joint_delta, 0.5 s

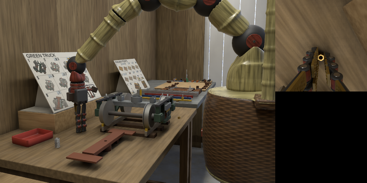R joints -13 45 28 63 0 44 -47, 721 155 23, -1 0 -100, 87 -50 0, 11. Torso joints 259. Base. Camera 62 1103 364, 37 -92 -16, -93 -37 -1

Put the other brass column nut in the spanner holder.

R501500501500500497500513 B500500500
